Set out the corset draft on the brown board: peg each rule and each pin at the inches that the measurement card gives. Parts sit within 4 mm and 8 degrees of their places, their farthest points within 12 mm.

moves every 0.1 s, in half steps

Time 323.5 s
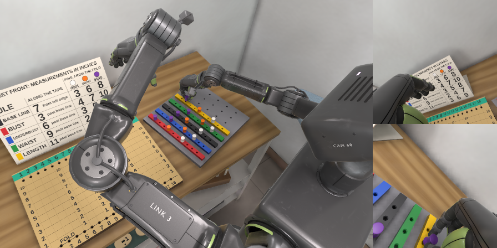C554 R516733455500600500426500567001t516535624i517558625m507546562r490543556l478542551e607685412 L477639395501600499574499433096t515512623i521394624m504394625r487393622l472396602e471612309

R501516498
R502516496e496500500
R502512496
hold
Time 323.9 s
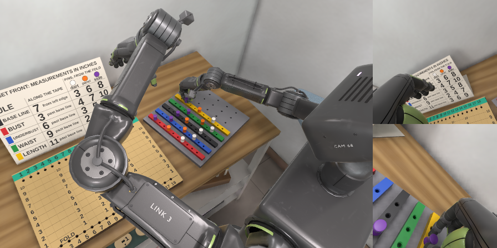C554 R516735455500600500426500567001t516535624i517557625m507546562r490543556l478542551e606685412 L477639395501600500574499433096t515512623i521394624m504394625r487393622l472396602e471612309

hold
Rt501508498i500492498
R501502498t499500500i500499500
R501500498t500498500i500502500
R504498497t500496500i500504500
Rt500493500i499508500m500500502r500499502l500499501
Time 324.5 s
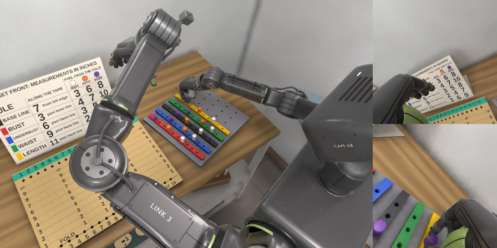C554 R516735455500600500426500567005t516533624i517560625m507546562r490543556l478542551e606685412 L476639395501600499574499433096t515512623i521394624m504394625r487393622l472396602e471612309

R501492498t500492500i499510500m500497504r500496504l501497503
R501474498i498510500m500498508r500499505l501498505
R499454497t500498500i499505500m500500506r500499503
R500446496i499500500m500500506r500501505
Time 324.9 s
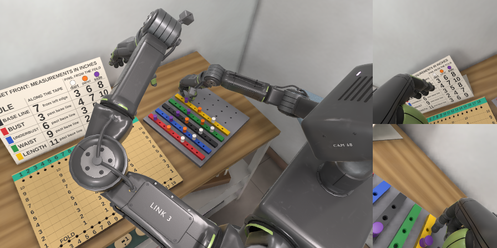C554 R517731456500600500426500567017t516525624i515570625m507543569r490541560l479539555e607684413 L477639395501600499574499433096t515512623i521394624m504394625r487393622l472396602e471612309

R500448496i500498500m500500502l500501503
R501466498m500500502
Rt499500500m500500502r500500502l500500502
Ri500499500l500500501
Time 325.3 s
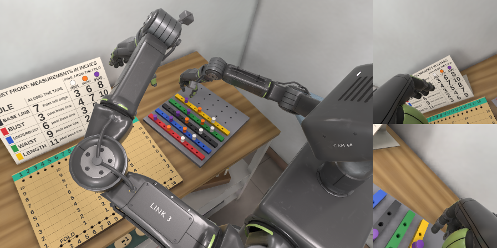C554 R517724456500600500426500567015t515526624i515569625m507543573r490541565l478540558e607682414 L477639395501600499574499433096t515512623i521394624m504394625r487393622l472396602e471612308

Rm500500502r500499501l500500501
R500496496r500499501l501500501 B500501501
B502508505
B506522514
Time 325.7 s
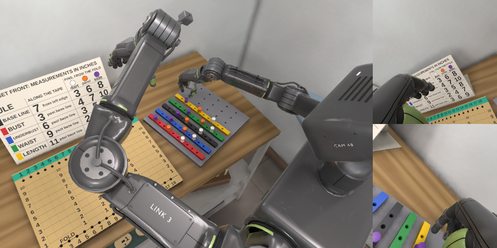C554 R514724454499600500425500567015t515526624i515568625m507543574r490540566l479540559e606682414 L475639394500600499575499434096t515512623i521394624m504394625r487393622l472396602e470612307

B510537524
B512548532
B513554536
B513555536
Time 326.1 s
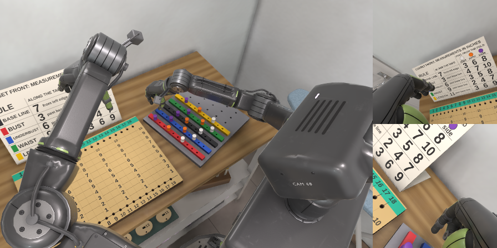C554 R479724433500600500419500559015t515526624i515568625m507543574r490540566l479540559e579682404 L446640369501600500581499442096t515512623i521394624m504394625r487393622l472396602e454612285

B512549532
B510539526
B507526517
B503512508
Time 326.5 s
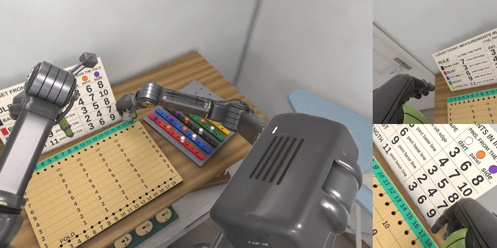C554 R458724416500600501415500553015t515526624i515568625m507543574r490540566l479540559e557682393 L429639350501600500585499447096t515512623i521394624m504394625r487393622l472396602e441612266

hold
hold
hold
hold
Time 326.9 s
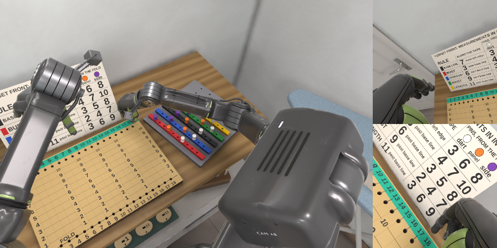C554 R460724418500600500415500553015t515526624i515568625m507543574r490540566l479540559e556682393 L431639352500600499585499447096t515512623i521394624m504394625r487393622l472396602e441612265

hold
hold
hold
hold
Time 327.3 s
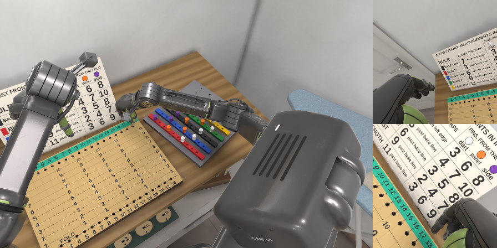C554 R459724417500600500415500553015t515526624i515568625m507543574r490540566l479540559e555682393 L430639351501600500585499447096t515512623i521394624m504394625r487393622l472396602e441612265

hold
hold
Rt500497501i500505501m499500503
Rt500486502i501516502m499502518
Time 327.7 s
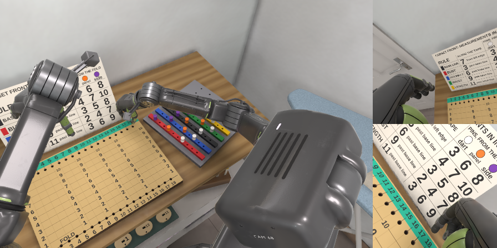C554 R459724417500600500415500553018t515524625i515571626m506543576r490540566l479540559e556682393 L430639351501600500585499447096t515512623i521394624m504394625r487393622l472396602e441612265

Rt500473501i504527501m498522541
Rt500468498i504530498m499546546
Rt500475497i506522497m501557532
Ri505512498m502540511
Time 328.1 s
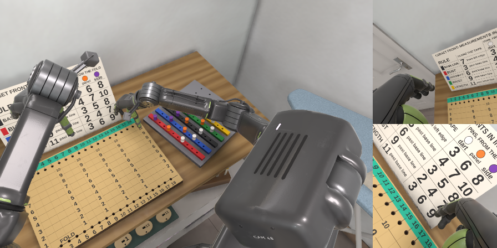C554 R459724417500600500415500553092t515491624i521604625m505592626r490540566l479540559e556682393 L430639351501600500585499447096t515512623i521394624m504394625r487393622l472396602e441612265

Ri504504499m501523501
hold
hold
R511496496500490500500t500504501i500496500m500496499
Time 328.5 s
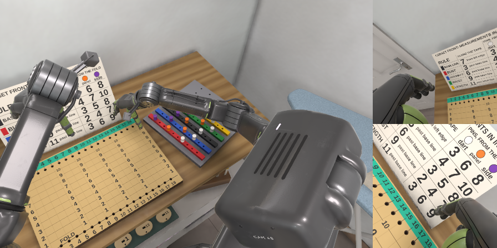C554 R459724417500600500415500552096t515488623i523604625m506606626r490540566l479540559e556682393 L430639351501600500585499447096t515512623i521394624m504394625r487393622l472396602e441612265

R522496495500480500500t500511501i500488500m500488499
R532496493500472500500t500515501
R538496494500468500500t500513500m500487500
R541496493500464500500t500512500i500491499m500487500
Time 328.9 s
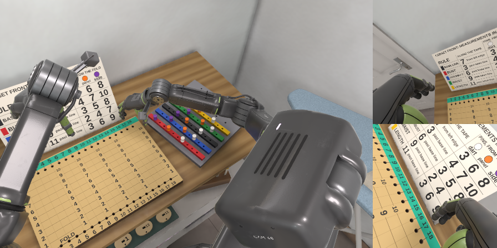C554 R466724417500600500405500532072t515504624i523592625m506591625r490540566l479540559e563680396 L430639351501600500585499447096t515512623i521394624m504394625r487393622l472396602e441612265

R541496493500462500500t500513500i500487500m500487500
R542498491500462500500t500514500i500487500m500488500
R541498493500464500500t500511500i500488500m500488500
R541496493500464500500t500509500i500488500m500489500
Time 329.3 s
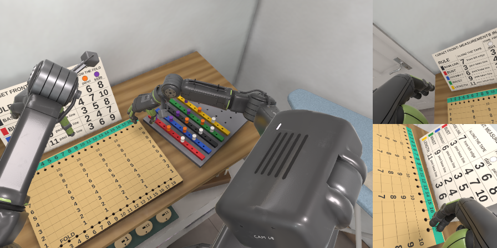C554 R475724415500600500400500505042t515519624i523575625m506575625r490540566l479540559e572676398 L430639351501600500585499447096t515512623i521394624m504394625r487393622l472396602e441612265

R541496493500464500500t500509500i500489500m500490500
R541496493500464500500t501501500i500499500m500499500
R541498493501462498500t501507498i500497499m500496499r500500498l500500499
R541496493501462498500t500501500i500499500m501500500r500500501l500499500
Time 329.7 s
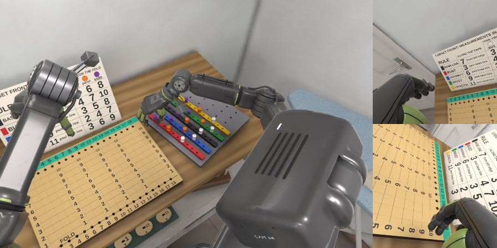C554 R484723414500600501403500477029t515525624i523569625m506569625r490540565l479540559e578673400 L430639351501600500585499447096t515512623i521394624m504394625r487393622l472396602e441612265

R541496493500464500500t500507499i500495500m500496500r500500499l500500499
R541496493498464499500t500501501i500499501m500498501r500500501l500500501
R541496493498462499500t500504500i500499500m500498500
R541496493500462500500t500498500m500501500
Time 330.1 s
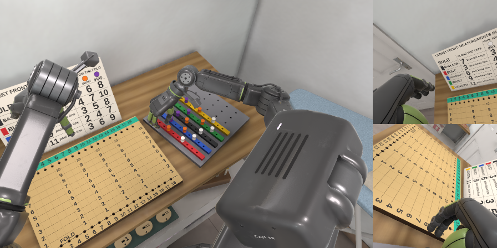C554 R493723413499600500413499451023t515529624i523566625m506567625r490540566l479539559e582671400 L430639351501600500585499447096t515512623i521394624m504394625r487393622l472396602e441612265

R541498493501464498500t500499500m501500500
R541498493501464498500i500501500m500500501
R539500492500464500500
R529510494500474500500
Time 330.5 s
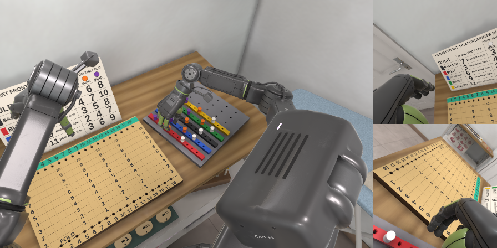C554 R501723412499600500429499430025t515527624i523567625m506567626r490540566l479539560e584669401 L430639351501600500585499447096t515512623i521394624m504394625r487393622l472396602e441612265

R520516496501484498500m500500499
R509512495501492498500
hold
R502498496500500500500
hold
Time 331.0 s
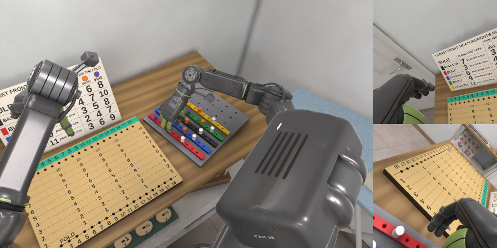C554 R503726412500600500433500426025t515527624i523567625m506567625r490540566l479539560e584670400 L430639351501600500585499447096t515512623i521394624m504394625r487393622l472396602e441612265

R501502498
R501528498
R504554497
R504552497
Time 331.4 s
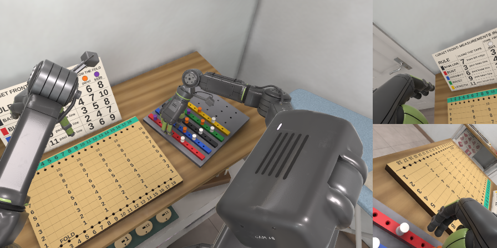C554 R503732412500600500432500426025t515527624i523567625m506567625r490540566l479539560e583673399 L430639351501600500585499447096t515512623i521394624m504394625r487393622l472396602e441612265

R501536498
R501522498
R502514496
hold
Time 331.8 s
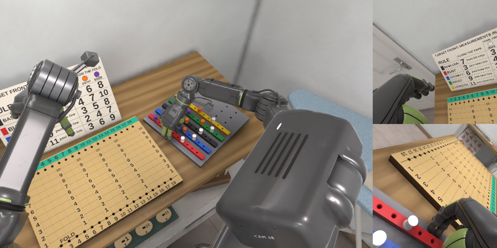C554 R504739412500600500432500426025t515527624i523567625m506567625r490540566l479539560e582675398 L430639351501600500585499447096t515512623i521394624m504394625r487393622l472396602e441612265

hold
hold
R501496498t500504500i500496500m500496500
R501494498
Rt500504500i500496500m500496500
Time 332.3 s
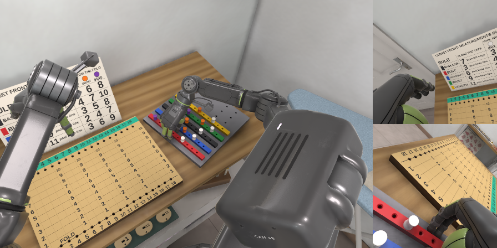C554 R504739412500600500432500426020t515530624i523564625m506564625r490540566l479539560e582675398 L430639351501600500585499447096t515512623i521394624m504394625r487393622l472396602e441612265

Rt500504500i500496500m500496500
Ri500496500m500496500
R501494498t500499500i500495500m500501500
R501488498t500504499i500499499m500499499
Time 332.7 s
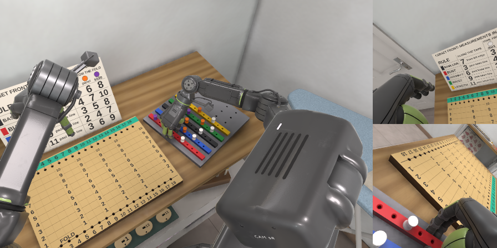C554 R504738412500600500432500426016t515531625i524561626m506562625r490540566l479539560e582675398 L430639351501600500585499447096t515512623i521394624m504394625r487393622l472396602e441612265

R501480498t501511497i499496498m500496498r500500498l500500498
R502466496t502519494i499493497m499492497r500500497
R502456496t502518494i499492497m499492497l501500497
R499468497t501517494i499491497m499491497r500500497
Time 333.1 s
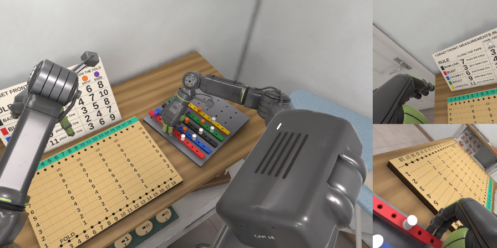C554 R504732412500600500433500426013t516533624i524561625m506561625r490540563l479539557e583673399 L430639351501600500585499447096t515512623i521394624m504394625r487393622l472396602e441612265

R499486497r500500497l501501498
Rl501500498
Rr500500497l500500498
R502492496
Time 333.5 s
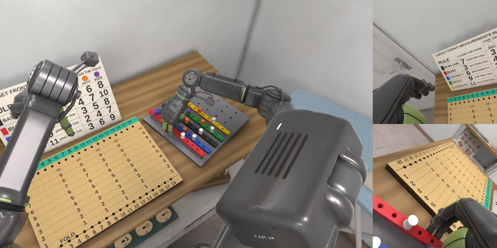C554 R504731412500600500432500426013t515533624i524561625m506561625r490540561l479540555e583672399 L430639351501600500585499447096t515512623i521394624m504394625r487393622l472396602e441612265

R500470496r500501497l500500498e500484509
R493448492501502498500
R465452472499504497500r500501498l500501498
R434470448499506497500
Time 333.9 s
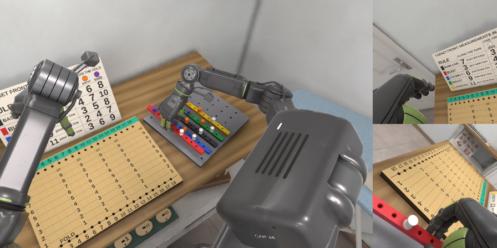C554 R501723410501600500431501427013t515533624i524561625m506561625r490541558l479540553e582669401 L431639351501600500585499447096t515512623i521394624m504394625r487393622l472396602e441612265

R415486437500508500500r499501498
R411494435500508500500
R412496433500508500500r499501499l500501499
R413496432502508501500
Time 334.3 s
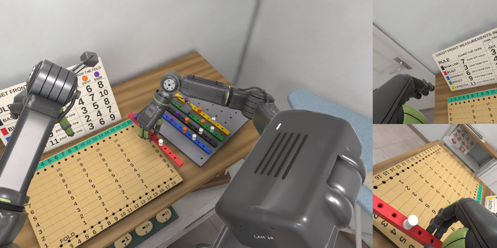C554 R481722396502600500427501431013t515533624i524561625m506561625r490542556l478541552e569675399 L430639351501600500585499447096t515512623i521394624m504394625r487393622l472396602e441612265

R413496432501508503500
R414496434499508502500
R414498434500508500500
R414498434500508500500
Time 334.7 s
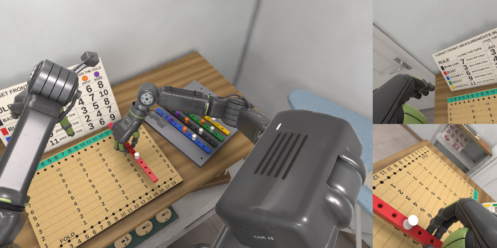C554 R462722382502600500423501436013t515533624i524561625m506561625r490542556l478542551e552679394 L430639351501600500585499447096t515512623i521394624m504394625r487393622l472396602e441612265

R414496434501508503500
R416498435501508503500
R422514440500506500500
R436532449500506500500 L502498496
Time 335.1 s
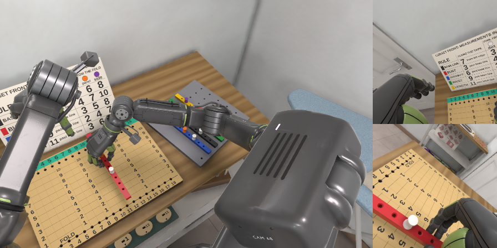C554 R444723369502600499420501440013t515533624i524561625m506561625r490542556l478542551e535680386 L430639351501600500585499447096t515512623i521394624m504394625r487393622l472396602e441612265

R466544470
R491546491
R504530500
hold
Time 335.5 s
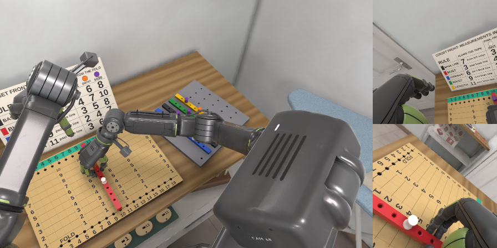C554 R439732365502600499419501441013t515533624i524561625m506561625r490542556l478542551e531683381 L430639351501600500585499447096t515512623i521394624m504394625r487393622l472396602e441612265

hold
hold
R504502497501500503500
R506508496
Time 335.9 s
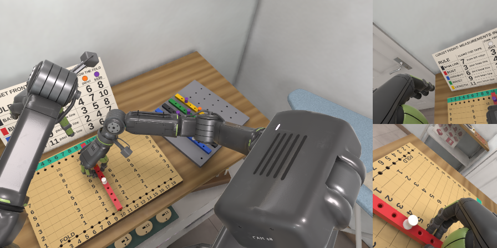C554 R439733365501600500419500441013t515533624i524561625m506561625r490542556l478542551e532683381 L430639351501600500585499447096t515512623i521394624m504394625r487393622l472396602e441612265

R505512498501500503500
R504514497
R502518496
R501518498
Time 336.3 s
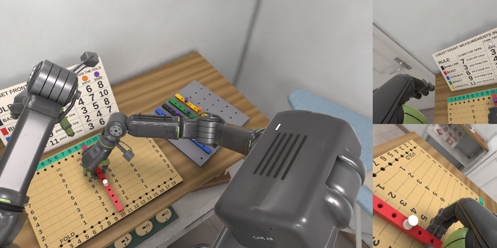C554 R439736365499600500419500441013t515533624i524561625m506561625r490542556l478542551e533685380 L430639351501600500585499447096t515512623i521394624m504394625r487393622l472396602e441612265

R503514499
hold
hold
R503504499t500512496i499494498m500493497r500501500
R503502499t500504499i500498499m500498499
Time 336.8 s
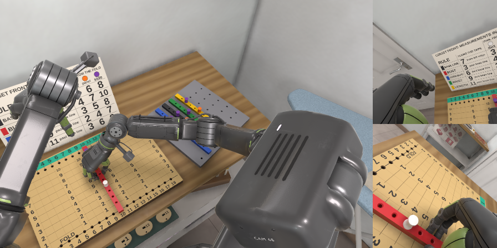C554 R439737365499600500419499441014t515532624i524561625m506561625r490543556l478542551e532685380 L430639351501600500585499447096t515512623i521394624m504394625r487393622l472396602e441612265

R503500499t500499500i500501500m500501500r500499500
R503494499t500497500i500503500m500503500r500499500
R503482499t500497500i500504500m500504500
R504466500e498484514
R507448503500498500500t500498500m500503500r500500502l500499501
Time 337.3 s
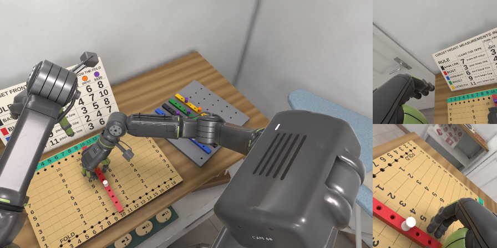C554 R439734365500600500419500441021t515529624i524565625m506565625r490542556l478542551e533684381 L430639351501600500585499447096t515512623i521394624m504394625r487393622l472396602e441612265

R516442508i500501500r500500504l500499504
R546460529500496500500t500498500i500501500r500499503l500499503
R576482550500494500500r500499506l501499505
R592496562500494500500
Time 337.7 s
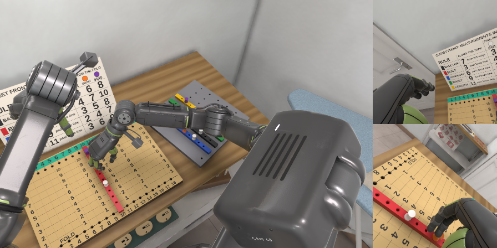C554 R449726371500600500421500439024t515527624i524566625m506566625r490541560l478540555e541682388 L430639351501600500585499447096t515512623i521394624m504394625r487393622l472396602e441612265

R594496563500494500500i500501501r500500504l500500503
R593498560500492500500r500500502l500500502
R591498559499492497500r500500502
R591498559499494497500
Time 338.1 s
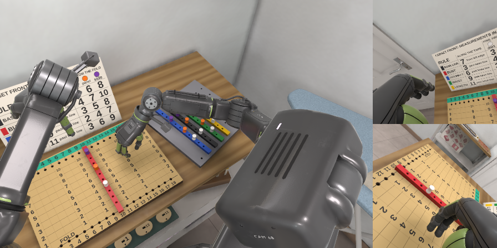C554 R469726385499600500424500435025t515527624i524567626m506566625r490540565l478540558e560680395 L430639351501600500585499447096t515512623i521394624m504394625r487393622l472396602e441612265

R591498559500494500500l501500501
R591498559500492500500r500500501
R593496560501492498500l501499501
R593496560501492498500
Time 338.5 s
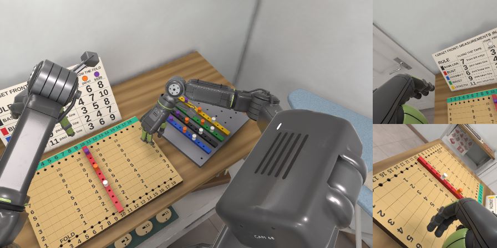C554 R489725399499600500428500431025t515527624i524567626m506566625r490540566l479540559e577674399 L430639351501600500585499447096t515512623i521394624m504394625r487393622l472396602e441612265

R591498559501494498500
R591498559501494498500
R588500558500492500500
R566508543
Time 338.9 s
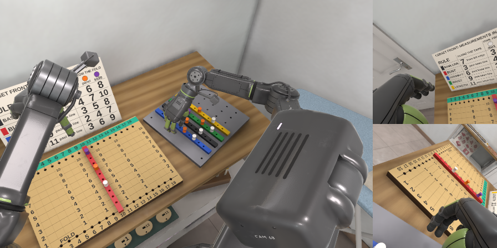C554 R509726412499600500431500427025t515527624i524567626m506566625r490540566l479539560e590667400 L430639351501600500585499447096t515512623i521394624m504394625r487393622l472396602e440612265

R542518524e513490502
R520514510501498498500
hold
hold
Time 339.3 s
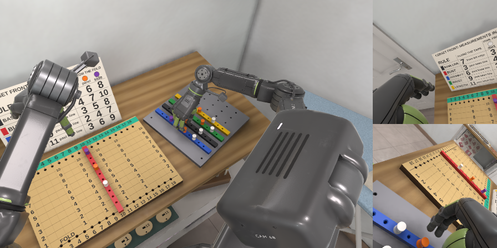C554 R514729416499600500432500426025t515527624i524567626m506566625r490540566l479539560e592666400 L430639351501600500585499447096t515512623i521394624m504394625r487393622l472396602e440612264

hold
hold
hold
R501518498
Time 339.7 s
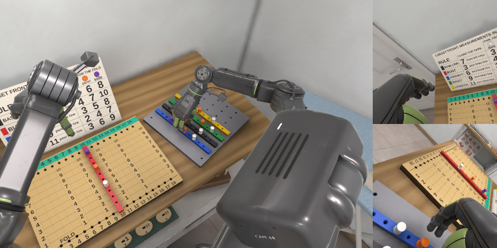C554 R514729416500600500432500426025t515527624i524567626m506566625r490540566l479539560e592666400 L430639351501600500585499447096t515512623i521394624m504394625r487393622l472396602e440612265

R501538498
R500540496
R501530498
R501522498
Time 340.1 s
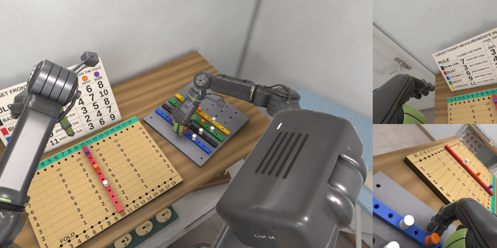C554 R514737416500600500432500426025t515527624i524567626m506566625r490540566l479539560e590670399 L430639351501600500585499447096t515512623i521394624m504394625r487393622l472396602e440612265

R502512496
R502504496
hold
R499498497
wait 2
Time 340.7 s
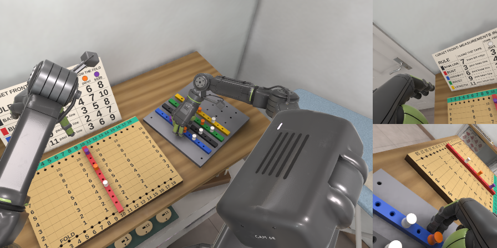C554 R514739416500600500432500426024t515527624i524566625m506566625r490540566l479539560e589671399 L430639351501600500585499447096t515512623i521394624m504394625r487393622l472396602e440612265

hold
hold
hold
Ri499500499
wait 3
Rt500504501i501497501m500496501
hold
Rt500504500i500497500m500495500
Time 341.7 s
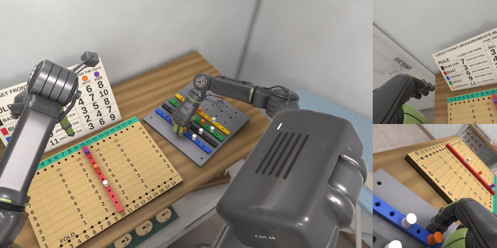C554 R514739416500600500432500426019t515529625i524564626m506563626r490540566l479539560e589671399 L430639351501600500585499447096t515512623i521394624m504394625r487393622l472396602e440612265

Rt500506500i500494500m500494500
Rt500506500m500494500
R501496498t500501500i500495500m500499500
R501490498t500506498i499498499m500497498
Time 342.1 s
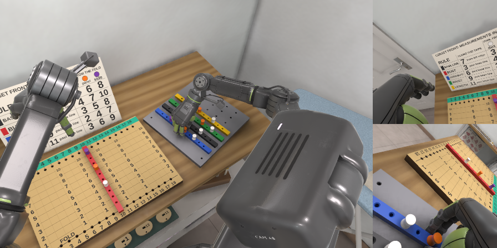C554 R514738416500600500433500426015t515530625i524561626m506561627r490540566l479539560e589671399 L430639351501600500585499447096t515512623i521394624m504394625r487393622l472396602e440612265

R501480498t501513496i499495498m500494497r500500498l500501498
R501464498t502520493i498493497m500490495r500500497l500500497
R502456496t502521493i499491497l501500497
R502466496m499489495r500500497l501500497
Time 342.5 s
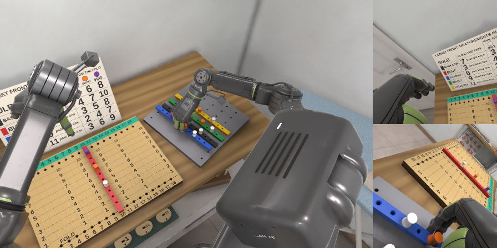C554 R514732416500600500432500426013t515533624i524560625m507560626r490540563l479539557e591668400 L430639351501600500585499447096t515512623i521394624m504394625r487393622l472396602e440612265

Ri499490497r500500497
Rl500500498
Ri498491497r500500497l500500498
R501494498
